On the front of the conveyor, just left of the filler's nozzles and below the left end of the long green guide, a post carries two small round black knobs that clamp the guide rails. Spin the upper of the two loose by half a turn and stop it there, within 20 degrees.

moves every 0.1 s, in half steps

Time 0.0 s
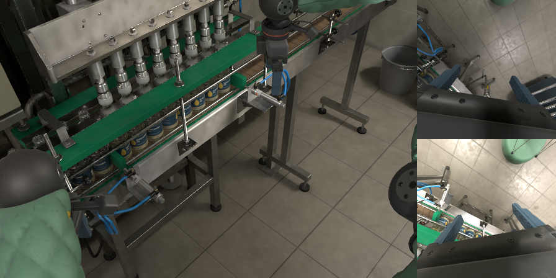C544 R534655454500600500500500400110e659606476 L437653324500600500500500400110e494618212

R503496497 L503498497
R489502491503498503500
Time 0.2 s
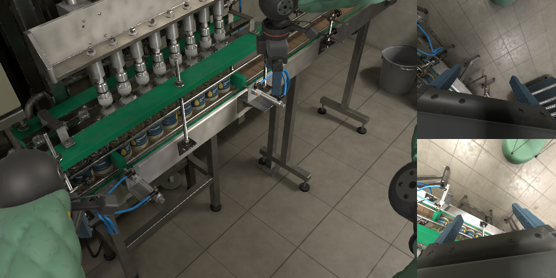C544 R534655454500600500500500400110e659606476 L437653324500600500500500400110e494618212

R466510480508492508460
R442518464515486510460
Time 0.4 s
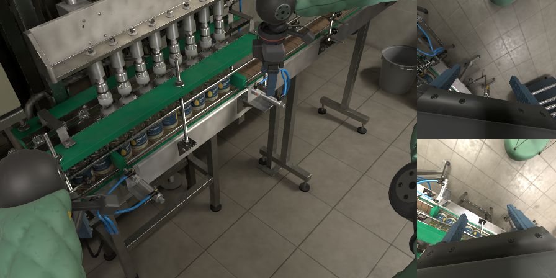C544 R531657453497600503502503400089e656606477 L437653324500600500500500400110e494618212

R425524452521482515460
R417526446521480517472e406482520
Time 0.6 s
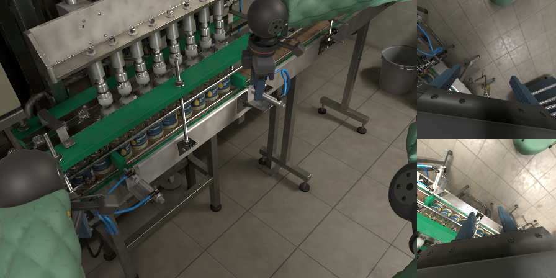C544 R520660447491599512510513401042e648605479 L437653324500600500500500400110e493618212

R414528443522478519500e400476513 L503496497
R416524442524478518500
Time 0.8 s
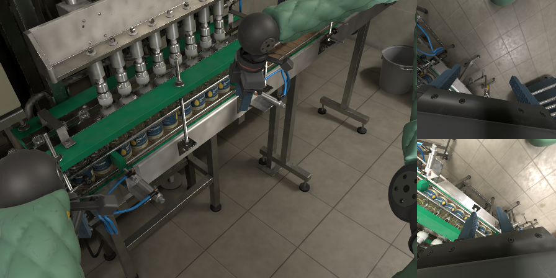C544 R511664441483597519517522404042e639602480 L437653324500600500500500400110e493618212

R418524442524478518500
R415524440522476521500
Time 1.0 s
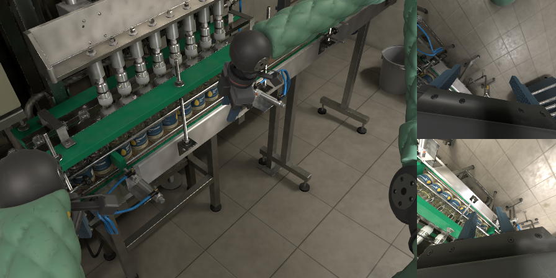C544 R504666436478594524521529407042e628598480 L437653324500600500500500400110e494618212

R414524443522476521500
R414524445522478519500e391450466 L502496499
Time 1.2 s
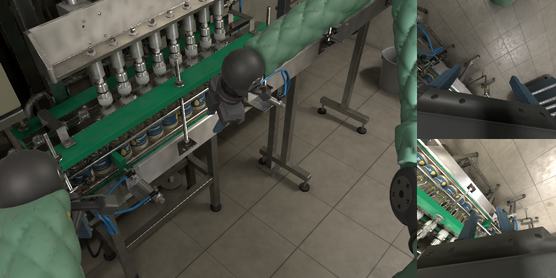C544 R494669430469590530527538412042e618593478 L437653324500600500500500400110e494618212

R414524445522478519500
R412524445522478519500
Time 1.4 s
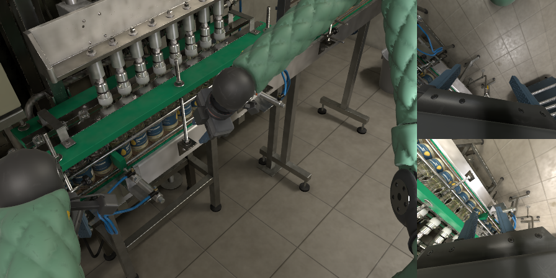C544 R483673423459584535532549419042e608587473 L437653324500600500500500400110e494618212

R410524446524478520500
R407526449524476520500
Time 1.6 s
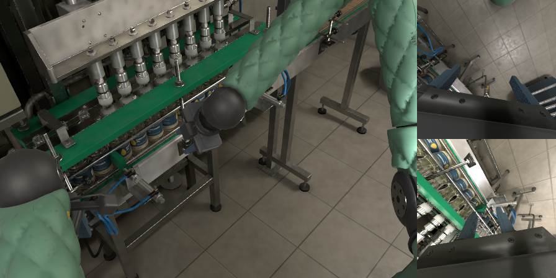C544 R473676418450578539534559427042e596582467 L437653324500600500500500400110e494618212

R408526451522476519500e376486456
R407526455522478519500e372520481
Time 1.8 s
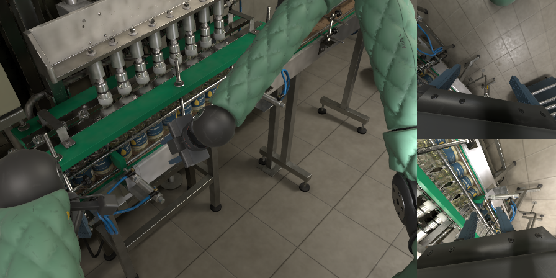C544 R463679413443571540536566435042e584580463 L437653324500600500500500400110e494618213

R408526459522478519500e375528483
R406528466522478519500e378540488
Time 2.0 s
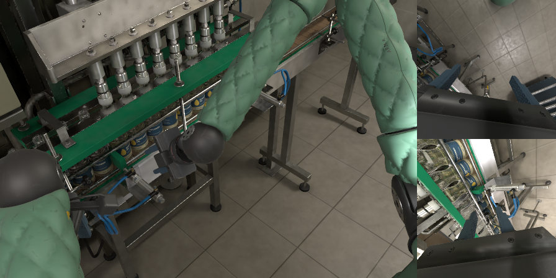C544 R455681410437566541537572441042e572583461 L437653324500600500500500400110e494618213

R407526470524478518500e386550492
R409528478524478518500e392566501 L503498495
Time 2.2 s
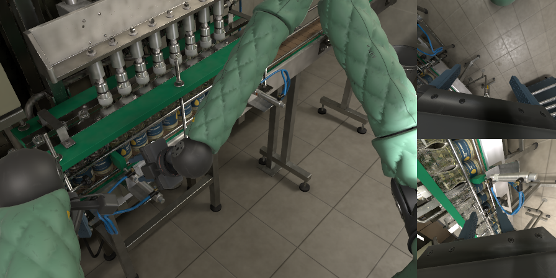C544 R442686406428557541536580452042e562587461 L437653324500600500500500400110e494618213

R411528485522480519500e404590522
R419524493519482517500e419594531
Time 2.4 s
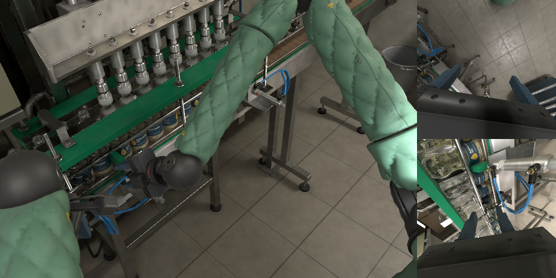C544 R433689405422549539534585461042e553595463 L437653323500600500500500400110e494618212

R433522504516486514500e438568515
R450514508511488509500
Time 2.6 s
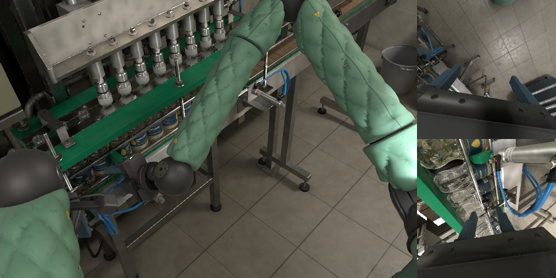C544 R427691405419545538533588466042e547603465 L437653324500600500500500400110e494618212

R466508505508492506500
R480502503505494505500
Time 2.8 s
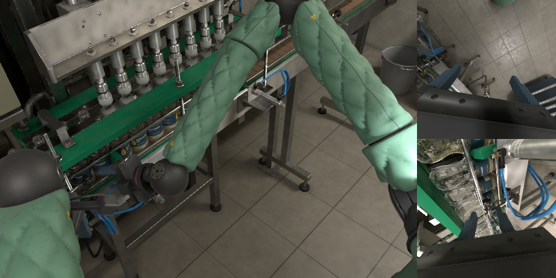C544 R423693406417542537532590470042e545604465 L437653324500600500500500400110e494618212

R488500503 L503496497
R494498502
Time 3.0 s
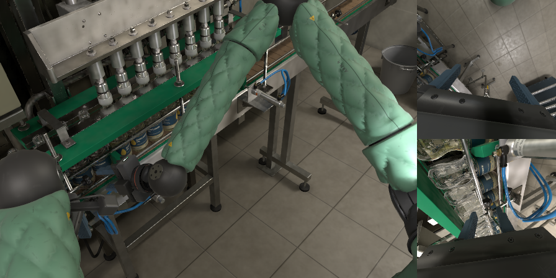C544 R421693407416541536531590471042e544605465 L437653324500600500500500400110e494618212

R500498500501500502500
hold
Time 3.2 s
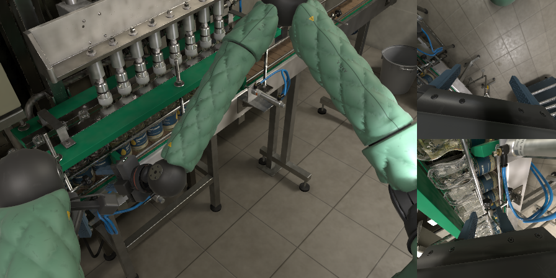C544 R421693407416540536531591471042e544605465 L437653324500600500500500400110e494618212

hold
hold
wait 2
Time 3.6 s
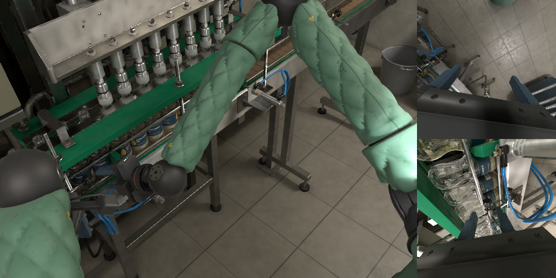C544 R421693407416540536531591471042e544605465 L437653324500600500500500400110e494618212

R503494497
R503492497
